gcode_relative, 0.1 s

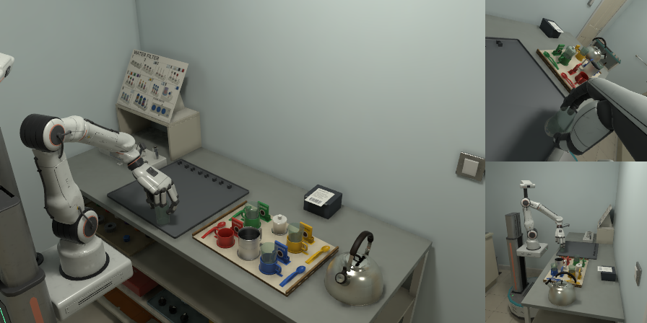R 413 -6 80, -1 0 -100, 34 -94 -1, 55, tips 21 28 177, 34 103 178, 9 104 178, -14 57 94, -31 56 84. Base. Camera -514 -1250 1113, 66 58 -48, 66 -75 -1

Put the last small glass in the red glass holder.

G91 G1 X0.0 Y0.0 Z0.0 A0.0 B0.0 C0.0 S44.9
M100 (thumb) 0.1 2.2 0.0
M100 (index) 0.0 -2.1 0.0
M100 (middle) 0.0 -1.6 0.0
